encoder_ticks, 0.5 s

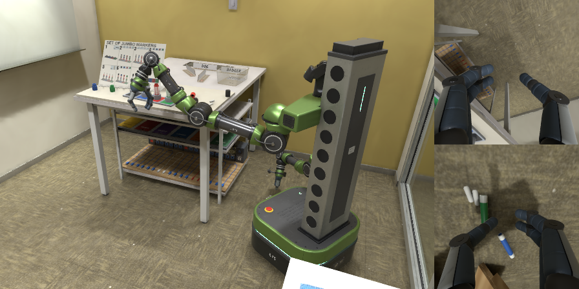R joints 16 8 75 23 -108 36, 471 -291 75, 12 -4 -99, 61 -78 11, 29, tips 0 -24 146, 12 22 147, -12 22 147. L joints 34 94 47 -34 -111 -146, 592 640 836, 0 0 -100, 2 100 0, 44, tips 0 31 145, 12 -30 146, -12 -30 146. Torso joints 10. Base. Camera -882 1322 1437, 70 -55 -45, -61 -79 2
2229,2134,2904,2308,820,2462,29,0,-24,146,12,22,147,-12,22,147,2439,3123,2579,1660,783,381,44,0,31,145,12,-30,146,-12,-30,146,10,0,0,2048

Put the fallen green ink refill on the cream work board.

2210,2106,2881,2379,844,2591,29,0,-24,146,12,23,147,-12,22,147,2439,3123,2579,1660,783,381,43,0,31,145,12,-29,146,-12,-30,146,10,0,0,2048
